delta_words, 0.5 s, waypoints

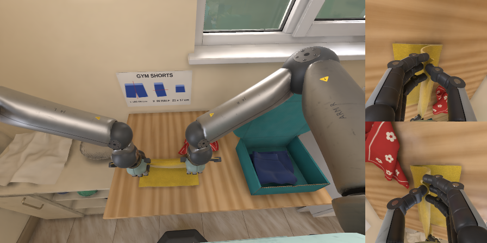R 46 628 304, -3 95 30, 6 30 -95, 1, tips 0 -7 143, 23 3 145, 0 12 147, -23 4 144. L -176 629 294, -2 95 30, -7 -30 95, 2, tips 0 7 144, 23 -3 144, 0 -12 148, -23 -3 144. Base. Camera 715, 0 75 66, 100 0 0

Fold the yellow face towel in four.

R right 2 down 33 near 28 tipaway 8 close 1t500507497i500500499m500491497r500500500 L right 2 down 34 near 26 tipaway 9 cw 1 tipleft 1 close 2t500493497i500499500m500510497r500501499 B500500500
